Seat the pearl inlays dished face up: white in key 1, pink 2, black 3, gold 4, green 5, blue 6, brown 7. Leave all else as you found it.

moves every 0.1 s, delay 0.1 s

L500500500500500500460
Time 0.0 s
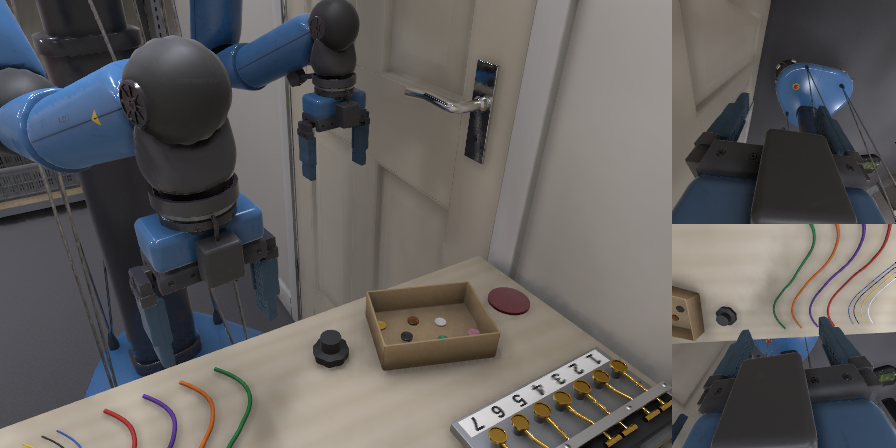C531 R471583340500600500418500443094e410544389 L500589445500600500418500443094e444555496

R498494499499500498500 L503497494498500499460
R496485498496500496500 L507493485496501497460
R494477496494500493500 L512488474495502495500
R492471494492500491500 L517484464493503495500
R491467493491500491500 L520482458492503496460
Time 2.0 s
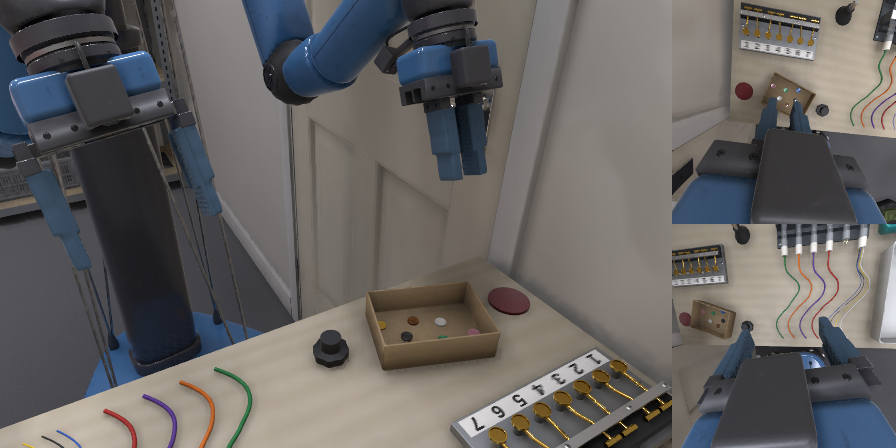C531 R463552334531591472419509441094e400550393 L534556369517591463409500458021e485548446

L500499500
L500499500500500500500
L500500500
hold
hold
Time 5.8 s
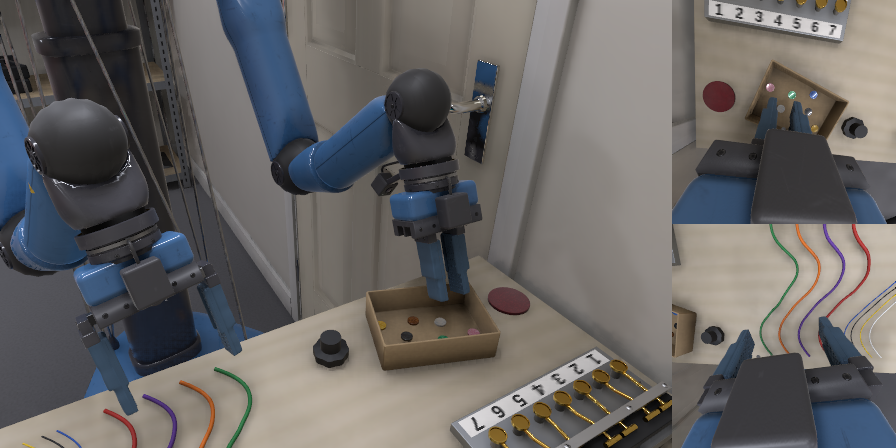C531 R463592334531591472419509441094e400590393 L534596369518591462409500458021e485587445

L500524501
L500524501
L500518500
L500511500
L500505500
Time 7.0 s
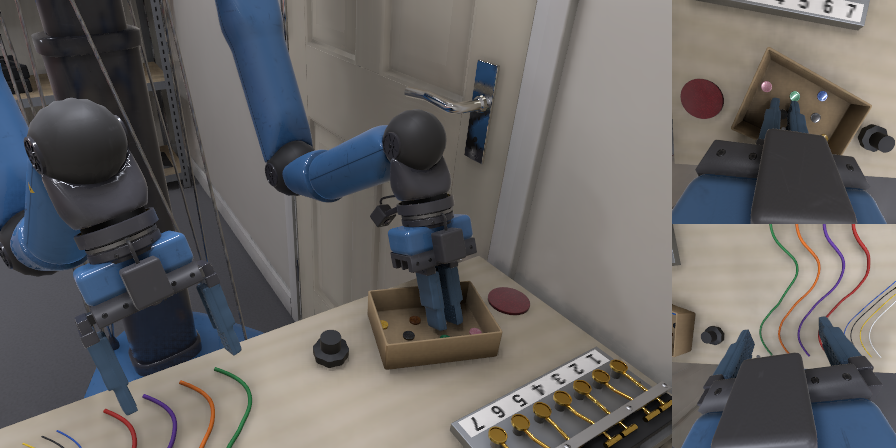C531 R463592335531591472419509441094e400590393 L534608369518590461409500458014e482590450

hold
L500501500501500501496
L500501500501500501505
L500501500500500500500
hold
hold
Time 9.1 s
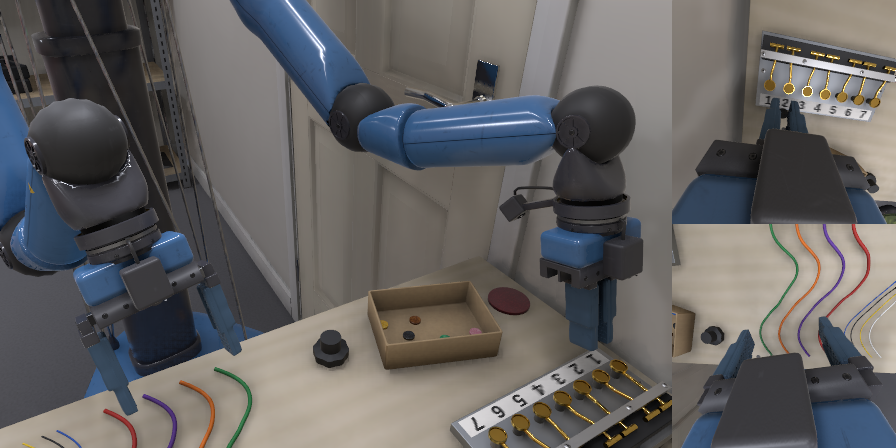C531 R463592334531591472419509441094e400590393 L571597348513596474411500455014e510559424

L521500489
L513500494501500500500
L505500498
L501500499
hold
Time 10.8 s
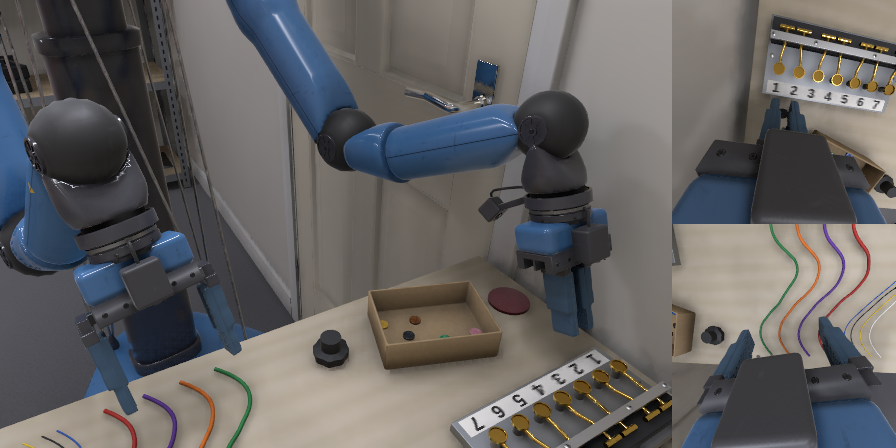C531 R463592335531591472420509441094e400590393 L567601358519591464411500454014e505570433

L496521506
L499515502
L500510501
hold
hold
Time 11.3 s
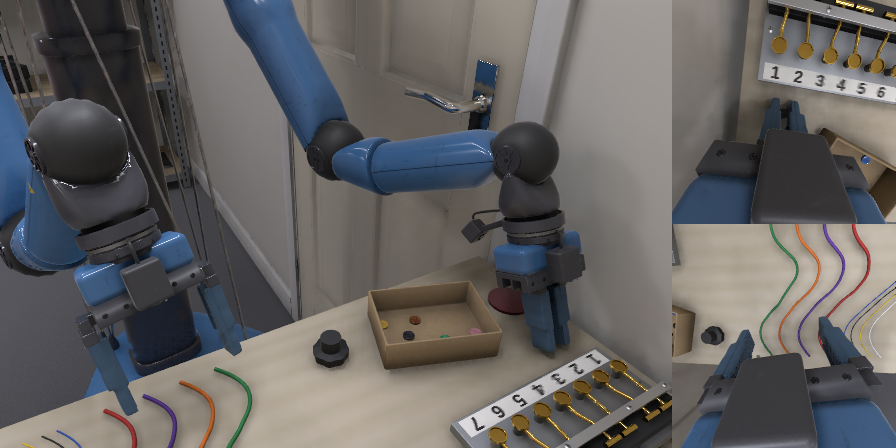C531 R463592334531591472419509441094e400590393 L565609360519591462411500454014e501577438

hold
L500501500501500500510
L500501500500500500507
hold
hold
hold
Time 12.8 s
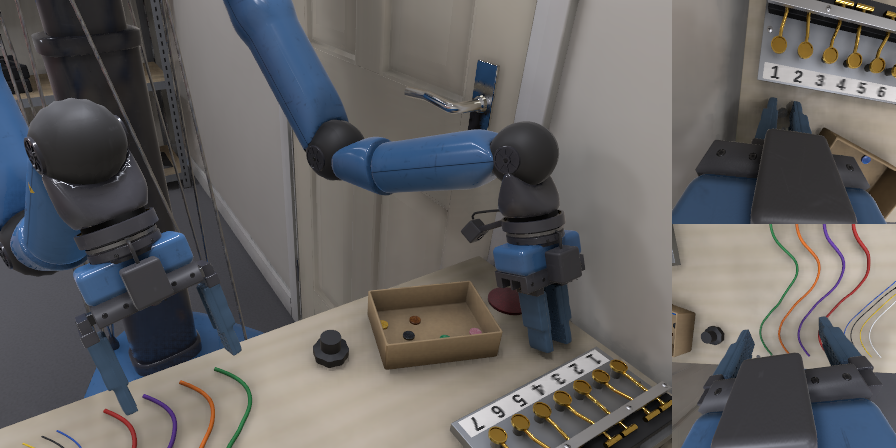C531 R463592335531591472419509441094e400590393 L565609360520591463411500454021e501577438

hold
hold
hold
hold
hold
hold
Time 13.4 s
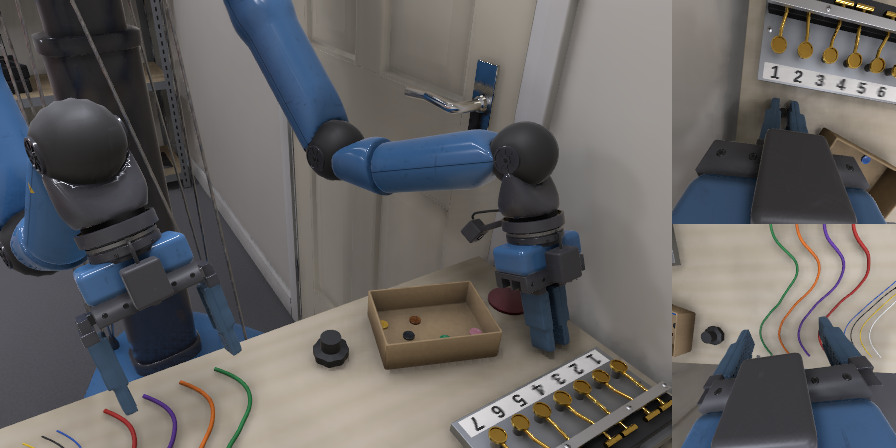C531 R463592335531591472419509441094e400590393 L565609360520591463411500454014e501577438

L501489499
L504478495
L512474486503500502500
L518477479506500504500
L520486477507500504500
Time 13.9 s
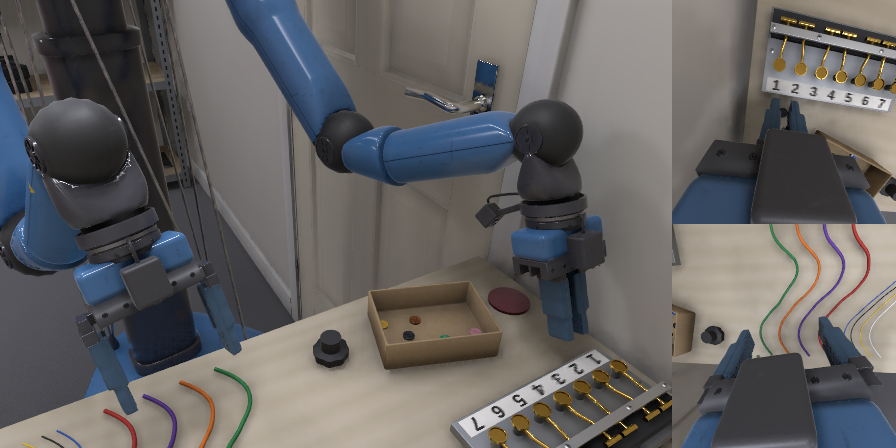C531 R463592335531591471419509441094e400590393 L569600356518592466411500454013e504572434

L519496478506500503500
L514500484505500502500
hold
hold
hold
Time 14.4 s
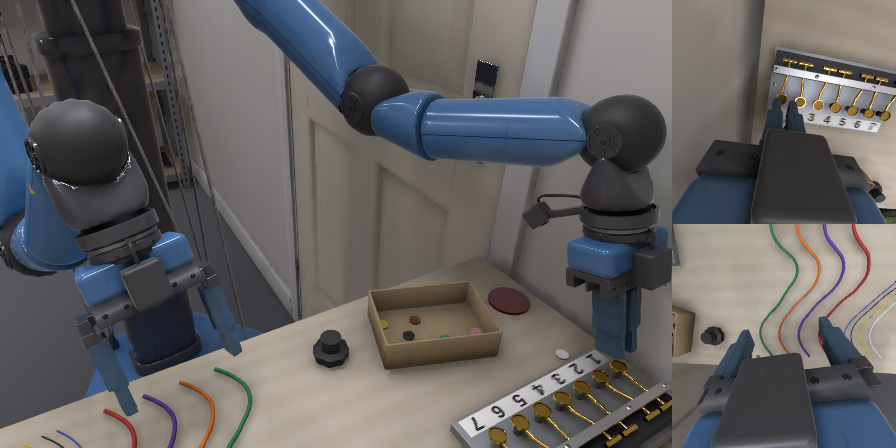C531 R463592334531591472419509441094e400590393 L575599348514596474411500454010e514552422

L500499500
hold
L500500500
hold
hold
hold
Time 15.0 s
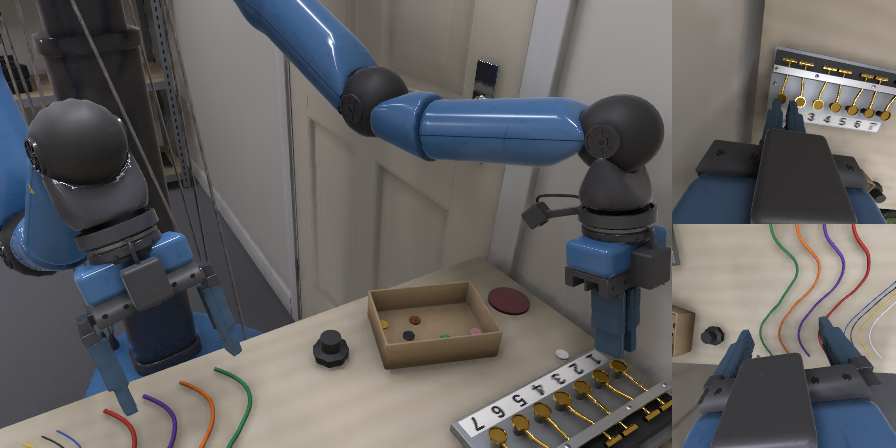C531 R463592334531591472419509441094e400590393 L575599348514596474411500454010e514552422

L496500504503500502511
L493502509506500503500
L489502513509500505500
L485504517512500507500
L484506518513500507500
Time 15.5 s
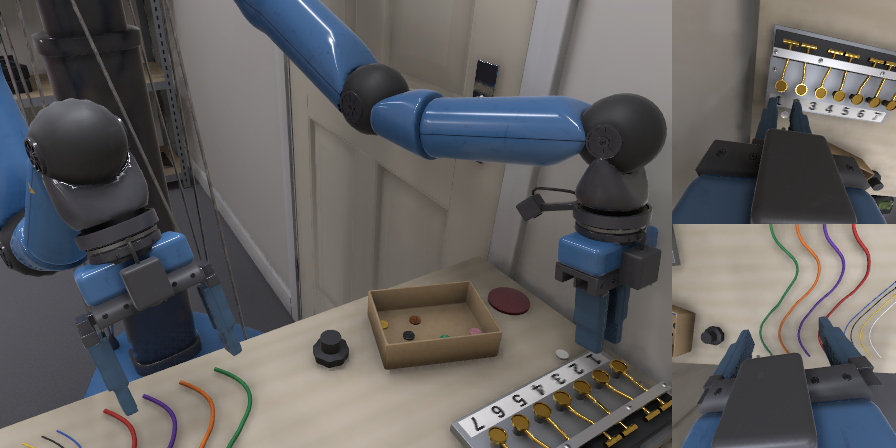C531 R463592334531591472419509441094e400590393 L572599352508598484411500454021e514551421

L485511517512500507500
L490518512508500505500
L495523506504500502500
L498519502
L500511501
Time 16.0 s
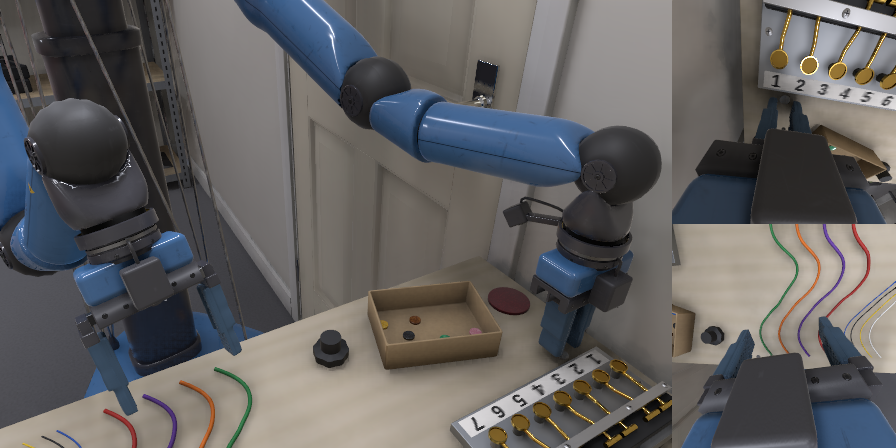C531 R463592334531591472419509441094e400590393 L566609359500600500411500454021e514548420

L500504500
hold
hold
hold
L500499500
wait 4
L500499500
hold
hold
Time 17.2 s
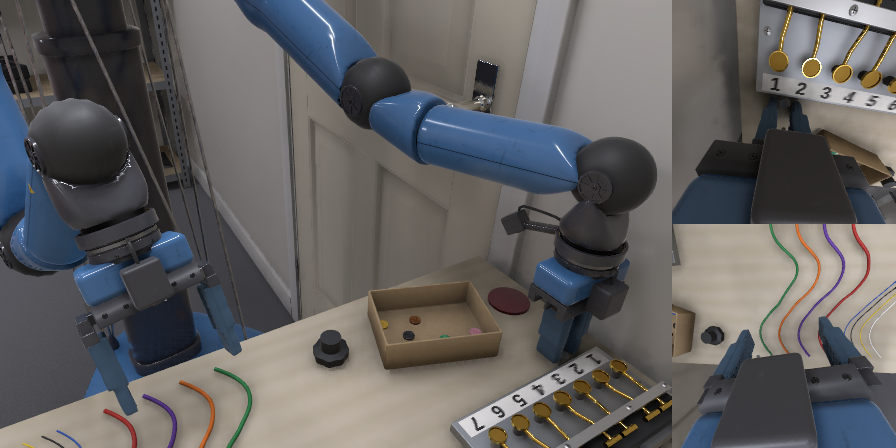C531 R463592334531591472419509441094e400590393 L566610359500600500411500454021e514548419

hold
L500499500500500500491
hold
hold
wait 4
L500500501500500500497
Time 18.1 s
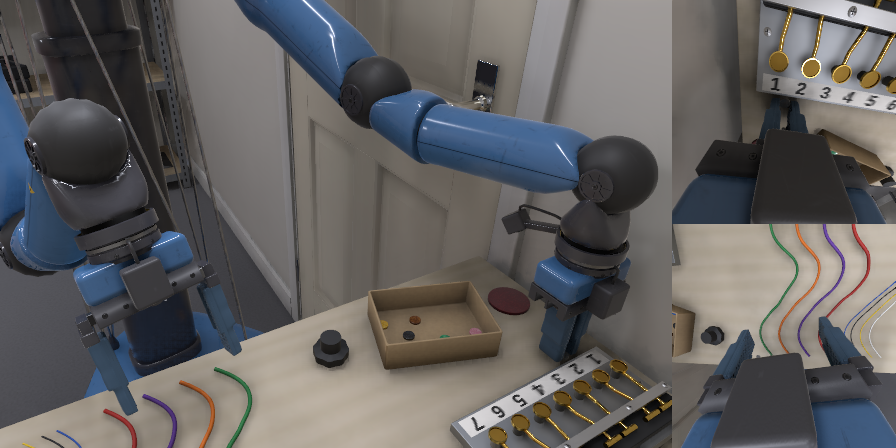C531 R463592334531591472419509441094e400590393 L566610359500600500411500454014e514548419

L500500501500500500497
L500500500500500500497
L500500500500500500497
hold
L499494500
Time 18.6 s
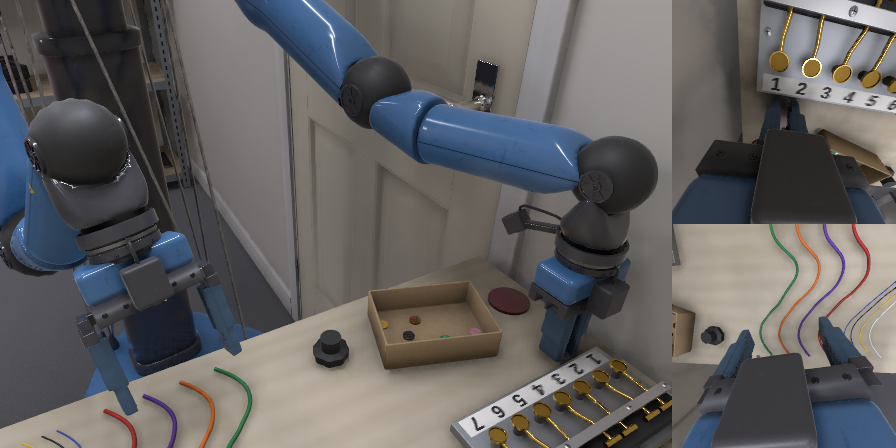C531 R463592334531591472419509441094e400590393 L567610359500600500411500454014e514548419

L499483500
L503475497499500499500
L508472492497500498500
L514478486494500497500
L519490481491500496500
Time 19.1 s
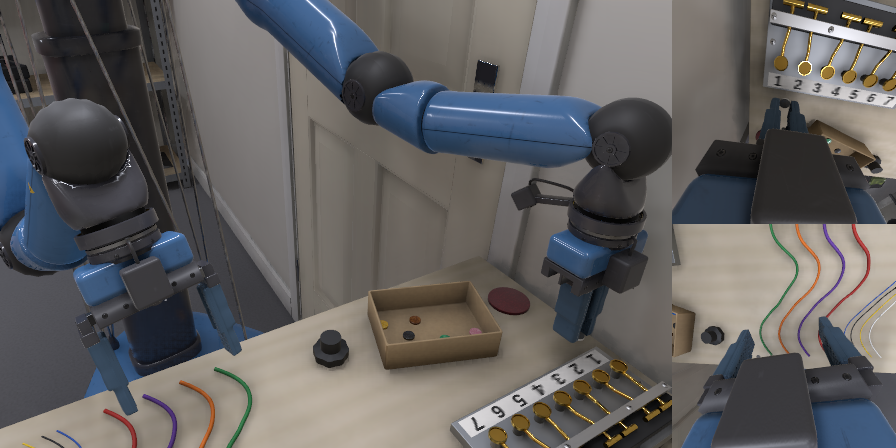C531 R463592335531591472419509441094e400590393 L569599356502600496411500454014e515547419

L519498481491500496500
L515500485493500496500
L510500490496500497500
hold
hold
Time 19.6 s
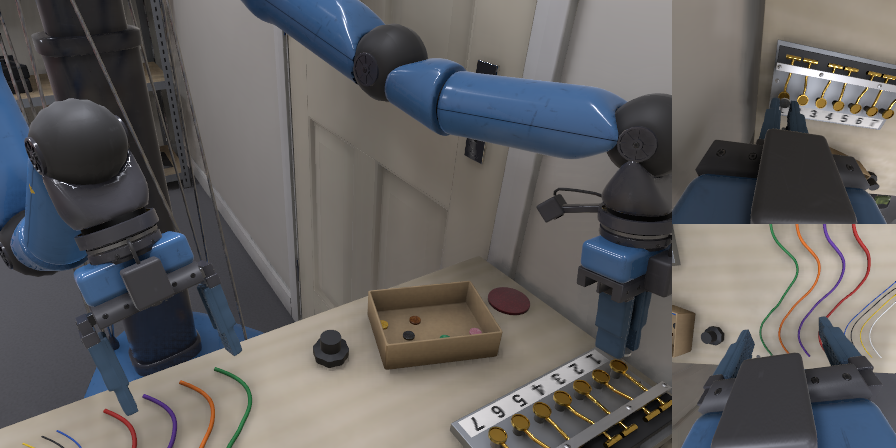C531 R463592334531591472419509441094e400590393 L576598348508598485411500454014e518538417

hold
hold
hold
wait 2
L500505500499500500500
L501510499
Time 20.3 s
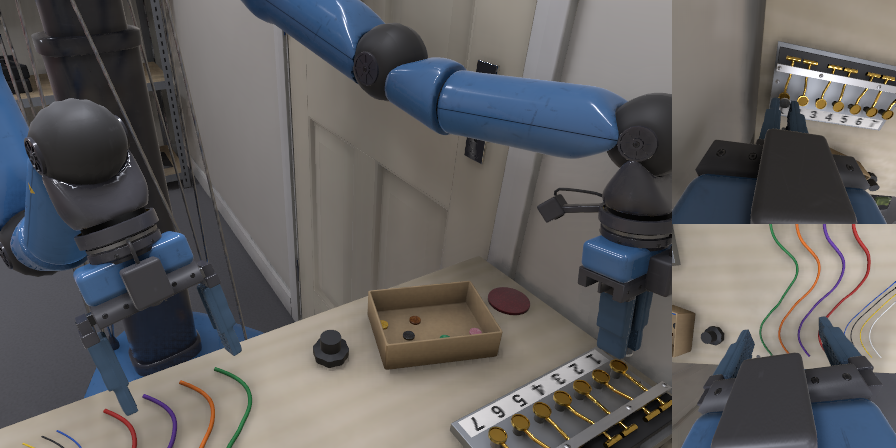C531 R463592334531591472419509441094e400590393 L576598348508598484411500454014e518537417

L501511500
L500507500
L500505500
L500503500
L499501501
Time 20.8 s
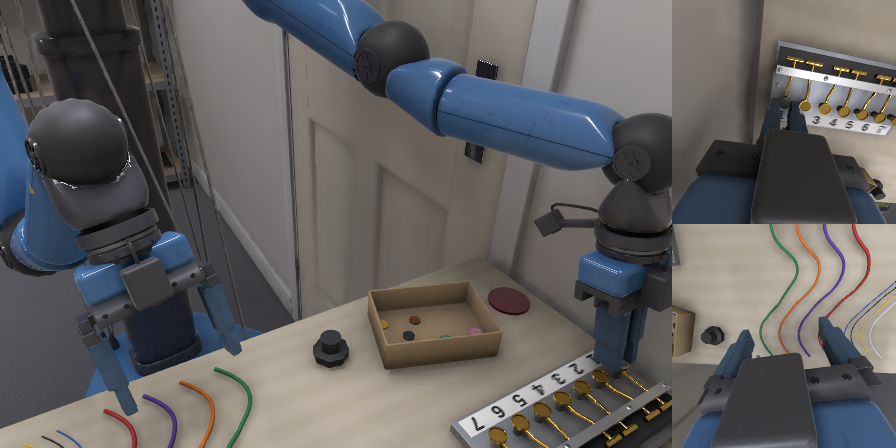C531 R463592334531591472419509441094e400590393 L577603348508598484411500454014e519536417

L499501501
L499501502
hold
hold
L499500501500500500510
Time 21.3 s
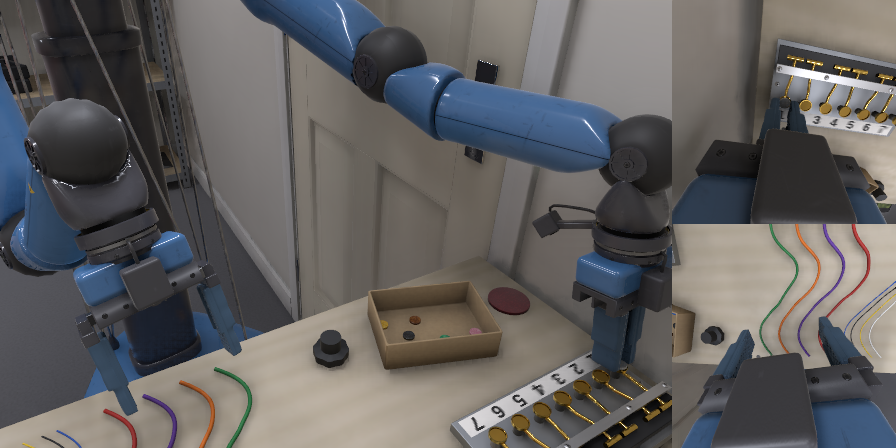C531 R463592334531591472419509441094e400590393 L576603349508598483411500454014e518539417

L499500501500500500507
hold
hold
hold
L500500500
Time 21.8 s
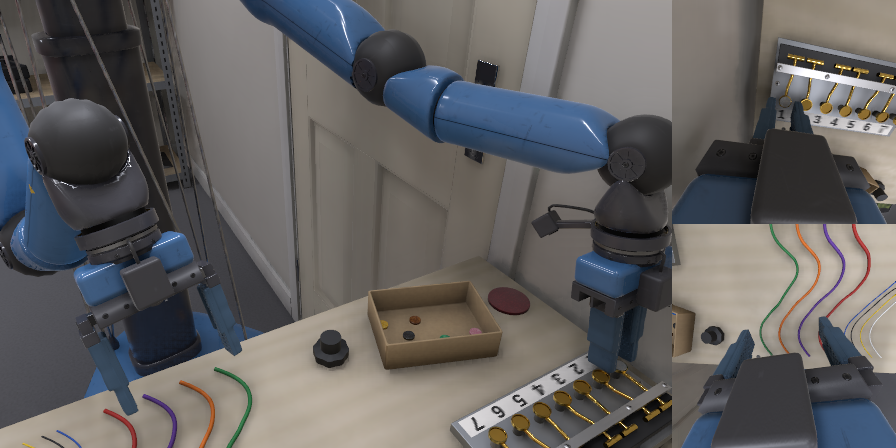C531 R463592335531591472420509441094e400590393 L576604349508598483411500454021e518540418

hold
hold
hold
hold
L500495500
L499490501500499500500
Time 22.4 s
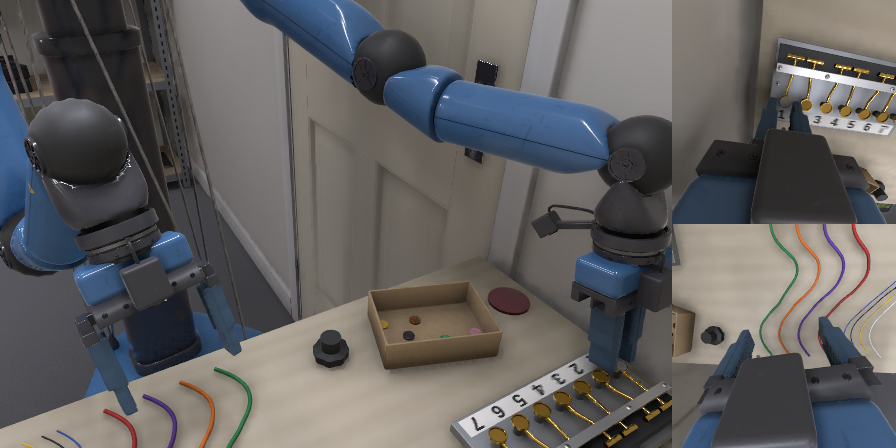C531 R463592334531591472419509441094e400590393 L576604349508598483411500454021e518539418

L496484502501496500500
L491481504501492501500
L486486506501487502500
L483496508501484503500
L482500508502482503500
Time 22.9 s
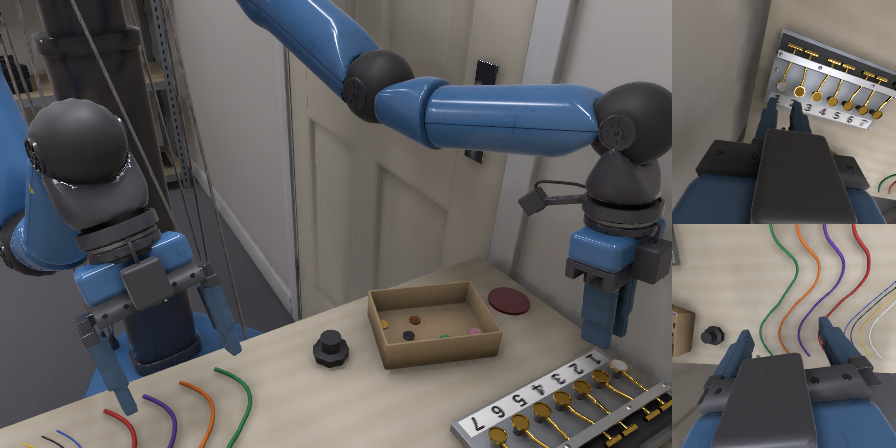C531 R463592334531591472419509441094e400590393 L572596351509599486419499441021e515546419

L482501508502482503500
L482500508501482504500
L482500509501483504500
L482500509502483503500
L481501508502482503500
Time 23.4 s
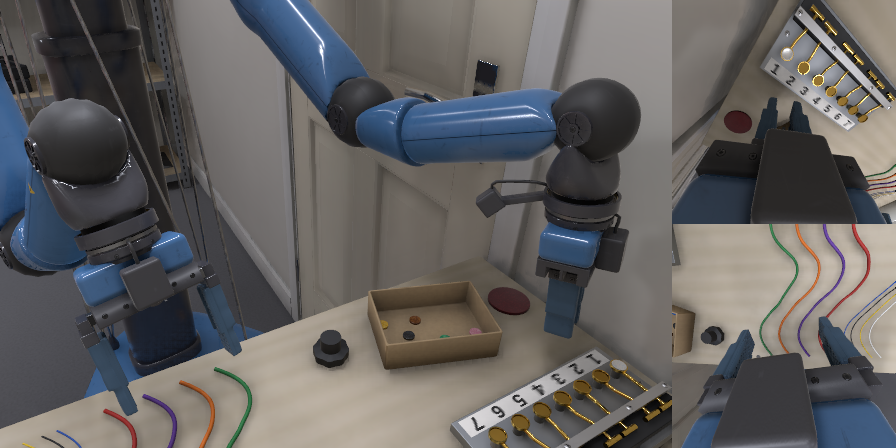C531 R463592334531591472419509441094e400590393 L562596356507599491444496417021e509556421

L481501507502482503500
L482501508502483503500
L482500509501483503500
L481500509501482503500
L481500508498482501500
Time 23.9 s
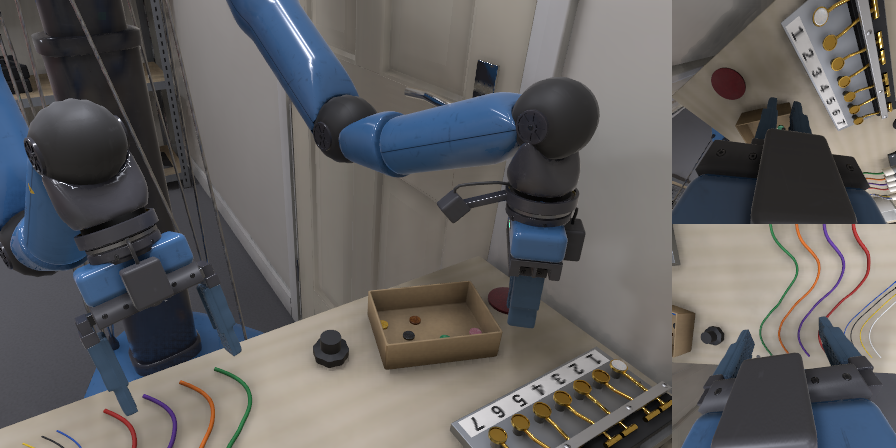C531 R463592334531591472419509441094e400590393 L552597360504600496475497403021e504562423

L482500507495483499500
L482501508493483498500
L482501508492484499500
L485501506493487500500
L491500504496491500500
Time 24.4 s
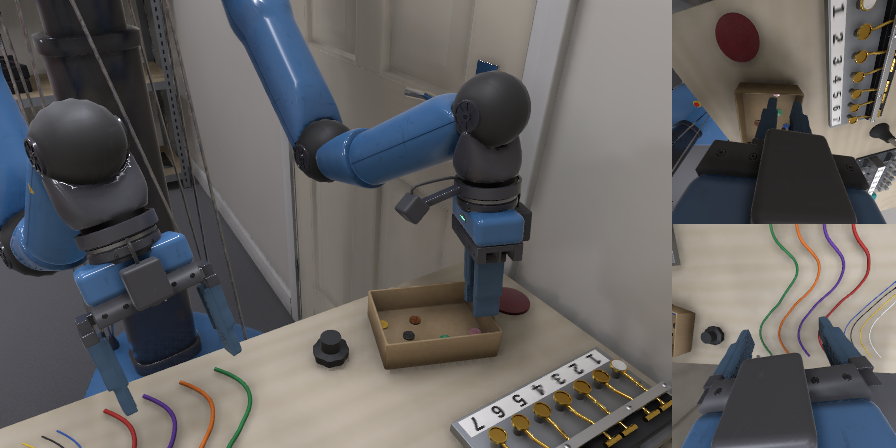C531 R463592335531591472419509441094e400590393 L542597365507599486507486401021e497574430

L495500502498496500500
hold
L500500500
hold
hold
hold
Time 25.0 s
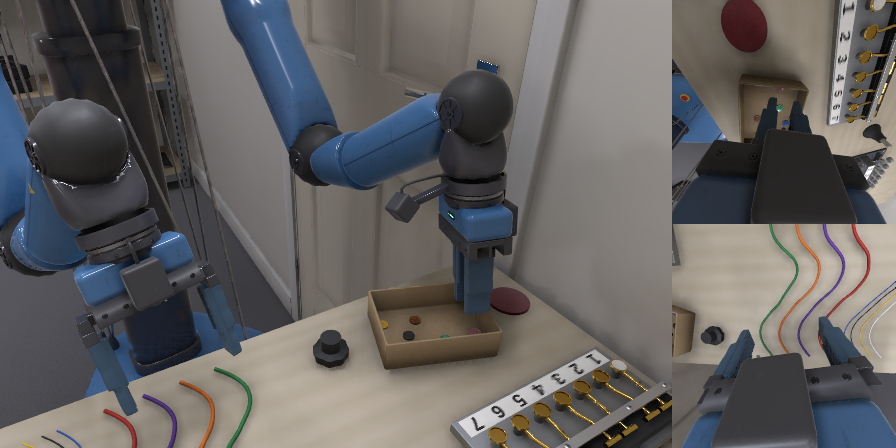C531 R463592334531591472419509441094e400590393 L540597366508598484513483402021e495577433

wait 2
L501509501504500503500
L503518501508500506500
L503523500510500507500
L501524500510500507500
L500518500506500505500
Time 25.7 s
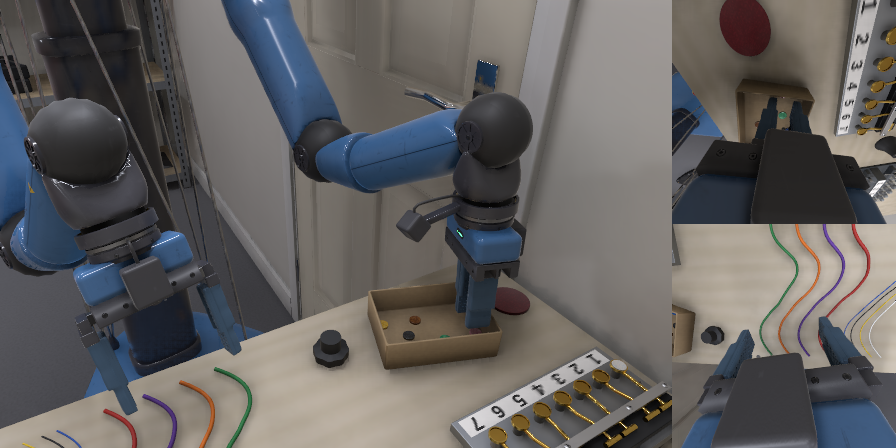C531 R463592335531591472419509441094e400590393 L541604366501600494513494401021e497574430

L499511500
hold
L499501501
hold
hold
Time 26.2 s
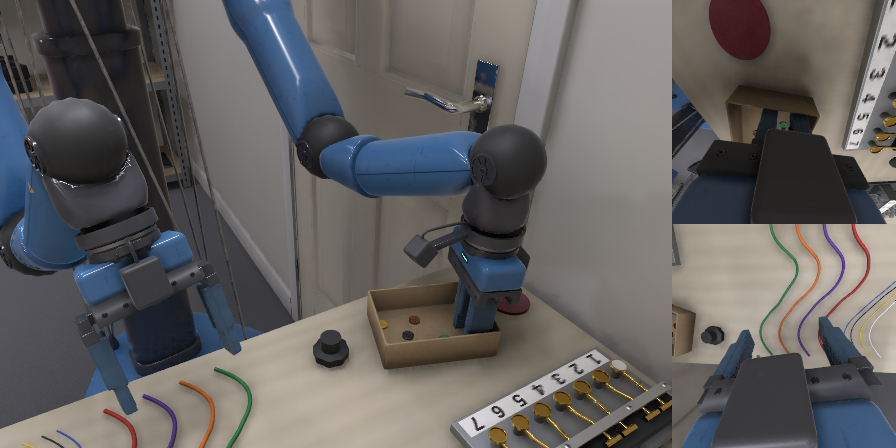C531 R463592335531591472419509441094e400590393 L541609366497600499513500401021e498572429

L500500500
L500499500
hold
hold
L500499500500500500490
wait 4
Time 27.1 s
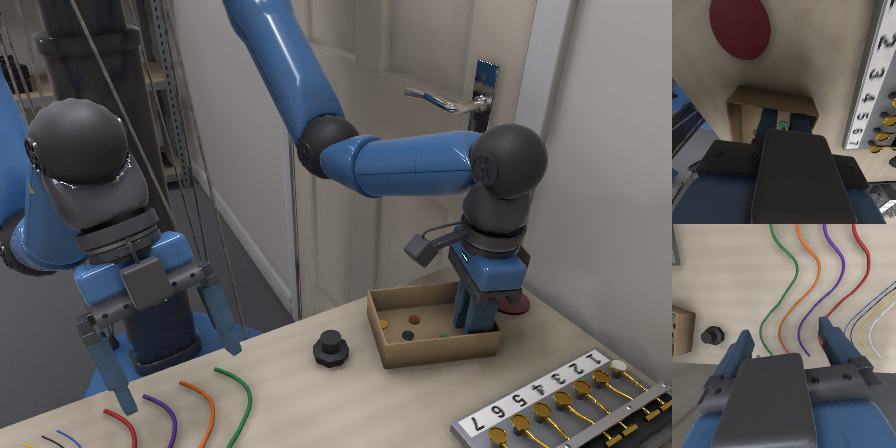C531 R463592334531591472419509441094e400590393 L541609366497600499513500401017e498572429

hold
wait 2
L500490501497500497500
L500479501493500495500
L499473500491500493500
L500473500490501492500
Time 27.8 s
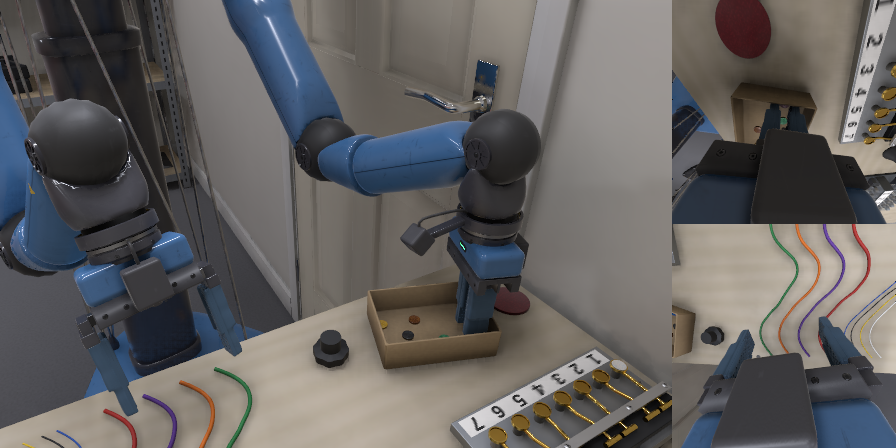C531 R463592334531591472419509441094e400590393 L541605366501600494513494401014e497574430

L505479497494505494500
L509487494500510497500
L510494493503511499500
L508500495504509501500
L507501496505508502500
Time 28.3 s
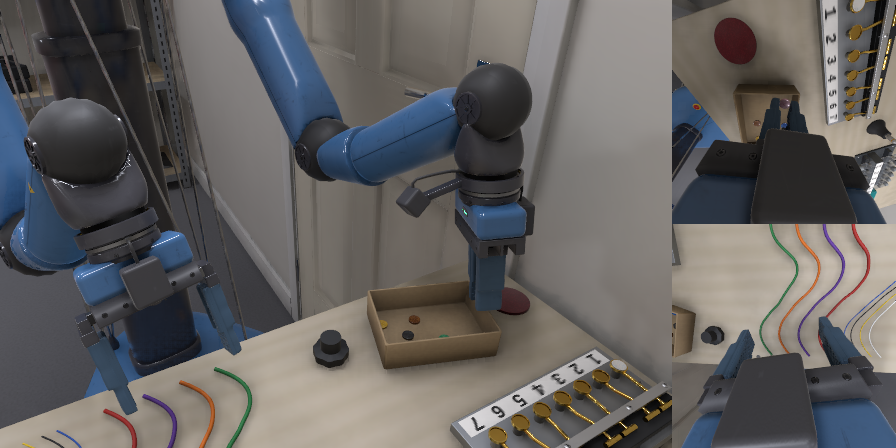C531 R463592335531591472419509441094e400590393 L544595364508599486500486401014e497573430

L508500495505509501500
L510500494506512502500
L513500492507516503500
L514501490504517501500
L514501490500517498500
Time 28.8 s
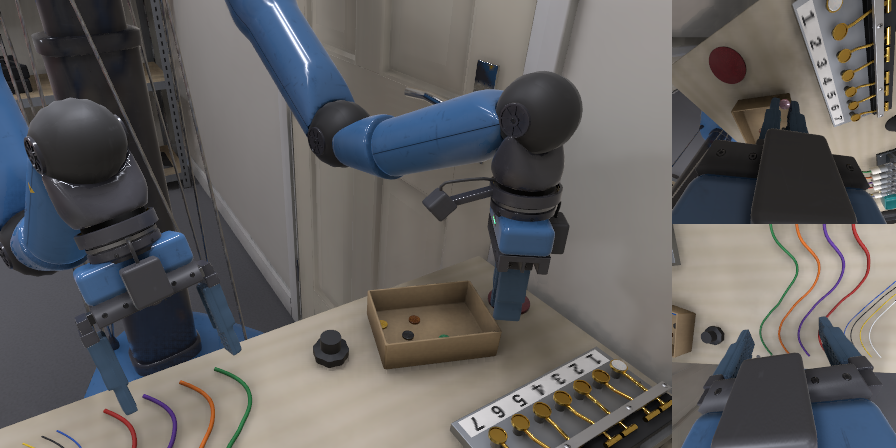C531 R463592335531591472419509441094e400590393 L549596360502600496479497402014e503563423

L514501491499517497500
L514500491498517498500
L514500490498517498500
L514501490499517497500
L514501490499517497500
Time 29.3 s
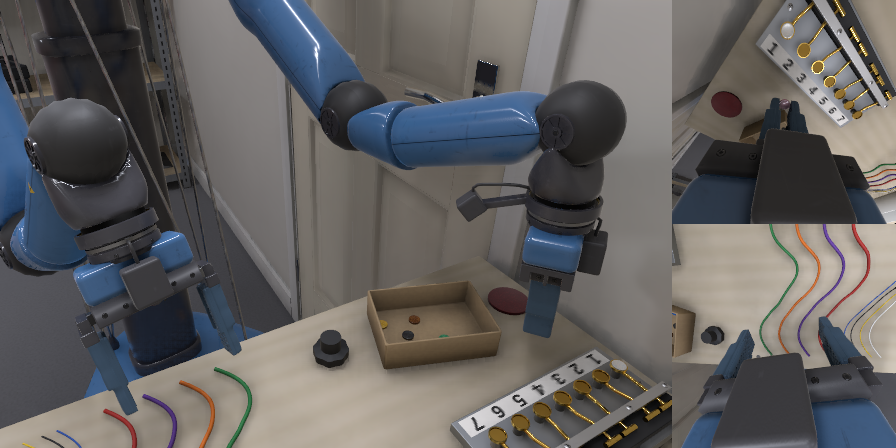C531 R463592335531591472419509441094e400590393 L557597355504600494448497414014e508556420

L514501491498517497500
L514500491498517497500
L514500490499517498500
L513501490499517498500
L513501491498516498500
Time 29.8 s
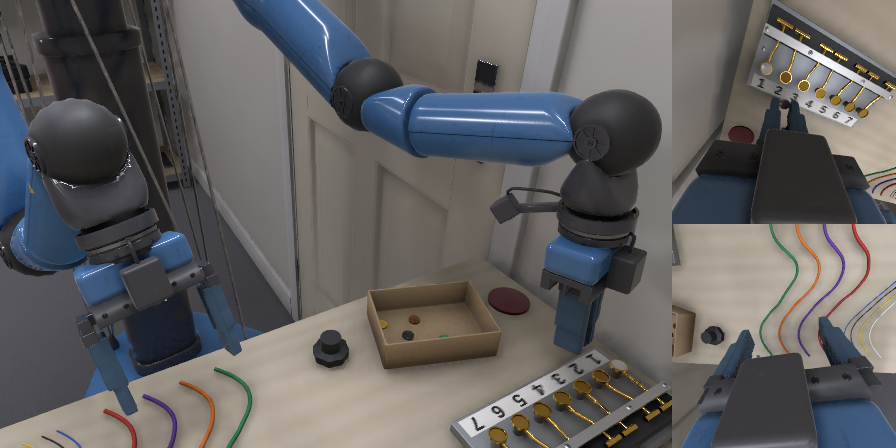C531 R463592335531591472419509441094e400590393 L565597349506599491423498436014e512547417

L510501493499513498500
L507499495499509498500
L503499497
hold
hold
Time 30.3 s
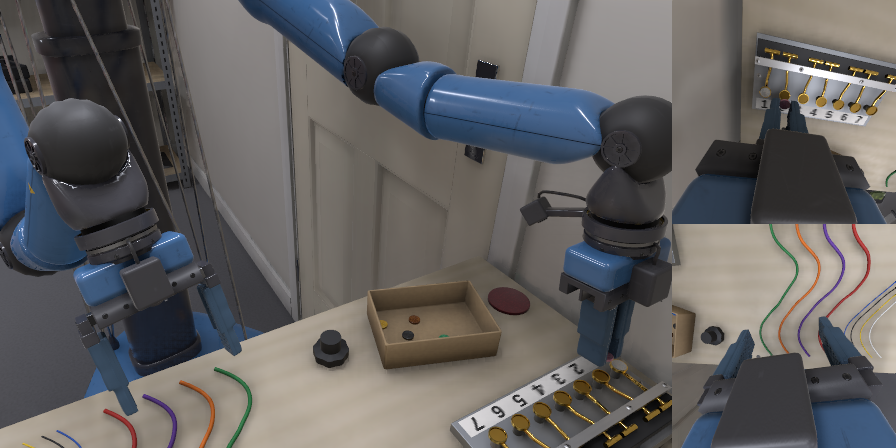C531 R463592334531591472419509441094e400590393 L569598345506599488412500453014e515538415

L500500500500500500500
hold
hold
hold
L500506500
L500512499
